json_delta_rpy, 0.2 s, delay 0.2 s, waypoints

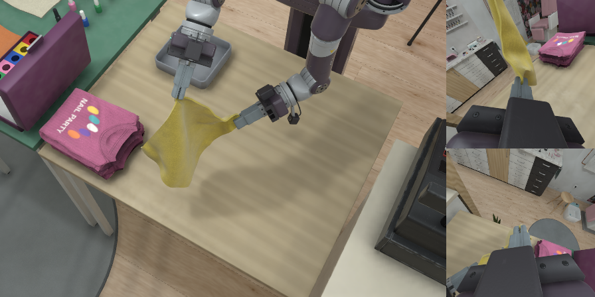R 607 -93 431, 78 10 -62, 38 -86 34, 2. L 498 3 236, 78 -56 -30, -62 -60 -50, 3. Base. Camera 1090 299 1300, -42 -24 -88, -50 87 0

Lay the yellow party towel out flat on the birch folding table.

{"right": {"position": {"x": 8.6, "y": -12.9, "z": -8.8}, "rotation": {"roll": 13.7, "pitch": 3.2, "yaw": -9.8}, "grip": 0.00}, "left": {"position": {"x": 7.4, "y": 28.0, "z": 21.1}, "rotation": {"roll": 8.9, "pitch": -1.0, "yaw": 0.0}, "grip": 0.00}, "base": {"forward": -0.5, "left": 0.9, "turn_left": 0.0}}
